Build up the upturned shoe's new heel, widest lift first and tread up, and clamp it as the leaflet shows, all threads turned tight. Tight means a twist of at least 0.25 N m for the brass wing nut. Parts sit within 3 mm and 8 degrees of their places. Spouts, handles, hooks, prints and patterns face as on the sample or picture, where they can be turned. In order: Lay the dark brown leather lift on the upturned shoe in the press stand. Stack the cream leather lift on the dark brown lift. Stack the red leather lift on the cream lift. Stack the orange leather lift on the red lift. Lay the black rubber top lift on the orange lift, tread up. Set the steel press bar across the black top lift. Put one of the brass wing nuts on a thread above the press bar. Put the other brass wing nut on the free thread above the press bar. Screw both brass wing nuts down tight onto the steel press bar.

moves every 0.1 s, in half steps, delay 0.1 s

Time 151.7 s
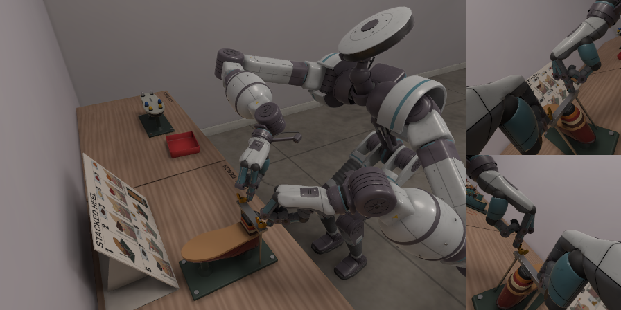C534 R509641406478589460458455422000t530553600i526558653m508554593e495593558 L522642379455589507588546487000t530445600i526440654m509446593e662669372

R445500534i499503501e495504542 L445498534
R475500555e492504561 L477498556i500499500
R512500560e495502553 L515500561t500499500i499499500
R546496538i500498499e498496529 L544498539
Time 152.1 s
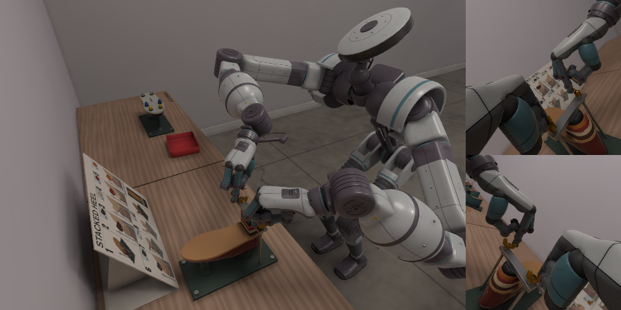C534 R498642408478589461457455422000t530554600i525562654m508554593e495593563 L512643381456589507588545487000t530446600i526441653m509446593e652670373

R564500506e501498488 L562500507i499499500
R551500468e504502454 L552500470
R524504441i500497499e506498440 L524502441
R486502440i500497499e506500449 L484502441
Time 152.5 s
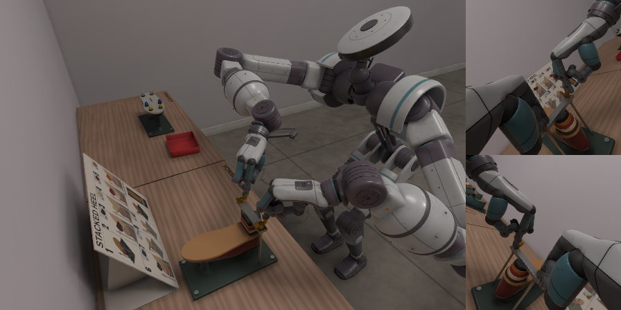C534 R508641411478589460457454422000t530554600i526560654m508554593e495593564 L522642384455589506588546487000t530446600i526440654m509446593e662669372

R451502461i500499500 L451502459
R439502497i500499500e499502512 L440502499
R445502534i500501500e495502542 L448500535
R475500557i499503501e494498560 L479500556
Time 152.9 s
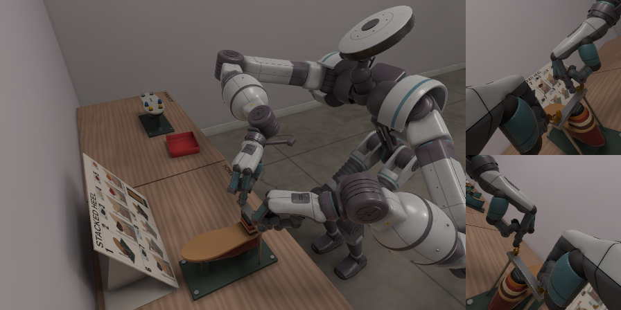C534 R502642403478589461458455421000t530554600i526557653m508554593e495593557 L515643376455589507588545487000t530446600i526441653m509446593e656668372

R513500562e495500557 L516498561i499498501
R546498538i500501500e497502528 L547498540i499498501
R563498502e502500484 L562498505
R551498466e504494456 L549498467i500502499
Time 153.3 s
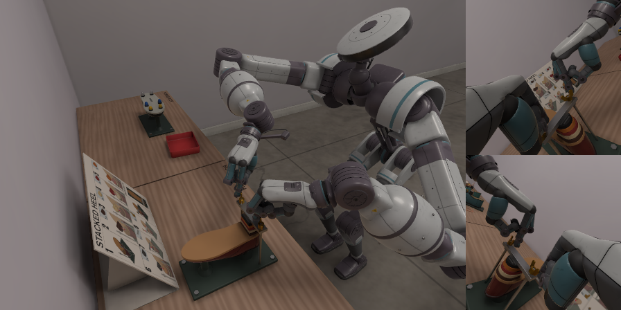C534 R500642413478589460457455422000t530554600i526561654m508554593e494594567 L514643385455589507588545487000t530446600i525438654m509446593e656671373

R526504440i500501500e507496438 L522504442i500503499
R484504441e506502449 L484504441i500503499
R450502461i499503501e504502474 L451502459
R438502499e498506514 L438502499
